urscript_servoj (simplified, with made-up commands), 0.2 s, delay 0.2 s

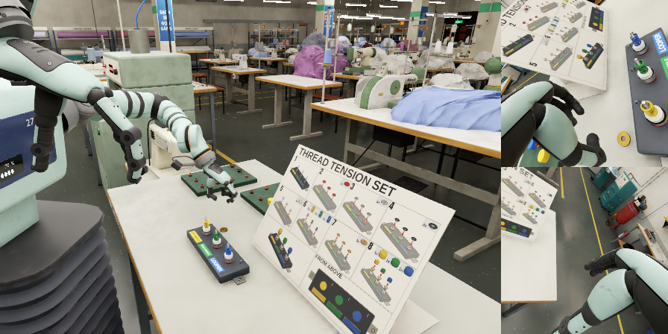R joints 105 94 -65 111 -117 98 -166, 467 -309 1225, 0 0 -100, 100 0 0, 81, tips 13 -10 103, 18 89 104, 3 90 105. L joints 37 77 -46 126 61 -63 67, 451 257 892, 3 -1 -100, -96 28 -3, 19, tips 14 -17 91, 14 -61 92, 5 -37 62. Torso joints 252. Base. Camera 664 -575 1336, -14 92 -37, 99 15 -1
right: servoj([1.8389, 1.6489, -1.1370, 1.9407, -2.0374, 1.7122, -2.9001])
right: rq_move(0)
right: set_thumb([0.013, -0.010, 0.103])
right: set_index([0.018, 0.089, 0.104])
right: set_middle([0.003, 0.090, 0.105])
left: servoj([0.6492, 1.3405, -0.7978, 2.1932, 1.0586, -1.1046, 1.1749])
left: rq_move(194)
left: set_thumb([0.014, -0.017, 0.091])
left: set_index([0.014, -0.061, 0.092])
left: set_middle([0.005, -0.037, 0.062])
set_torso([0.252])
set_base([0.000, 0.000, 0.0000])

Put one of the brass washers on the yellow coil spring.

left: servoj([0.5666, 1.2322, -0.8372, 2.0947, 0.8926, -1.0326, 1.1435])
left: rq_move(192)
set_base([0.000, 0.000, -0.0001])
